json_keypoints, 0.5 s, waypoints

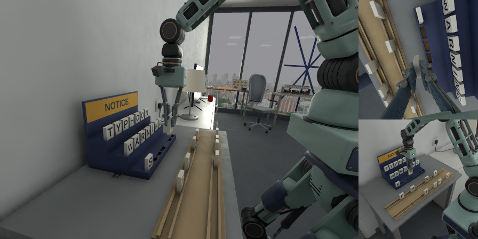R 527 14 149, -2 0 -100, 100 -2 -2, 11. Base. Camera 392 544 312, 18 -94 -28, -98 -21 6
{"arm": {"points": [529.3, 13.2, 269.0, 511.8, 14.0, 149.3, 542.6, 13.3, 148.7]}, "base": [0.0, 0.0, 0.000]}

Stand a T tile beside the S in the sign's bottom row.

{"arm": {"points": [561.7, 77.4, 239.0, 550.5, 78.2, 119.1, 570.5, 77.8, 118.9]}, "base": [0.3, -0.2, 0.001]}
